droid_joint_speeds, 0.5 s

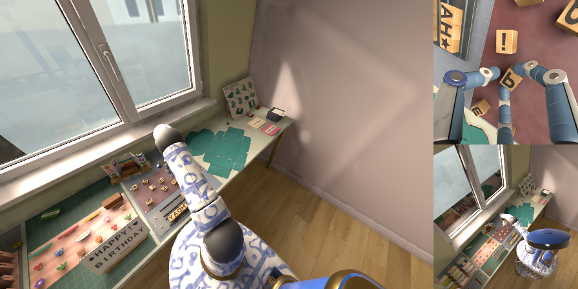R joints 10 61 -5 68 3 76 -3, 522 -111 793, -43 9 -90, 88 -19 -44, 26, tips 0 -18 144, 20 9 145, -20 9 145. Torso joints 508. Base. Head -46 44. Camera -3 92 1536, 50 -52 -69, -72 -69 0

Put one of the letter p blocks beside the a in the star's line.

[0.00, -0.02, 0.00, 0.01, 0.00, 0.01, 0.00, 0.75, 0.000, -0.032, 0.015, 0.040, 0.028, 0.023, -0.040, 0.027, 0.023, 0.000, 0.000, 0.000, 0.000, 0.00, 0.00]
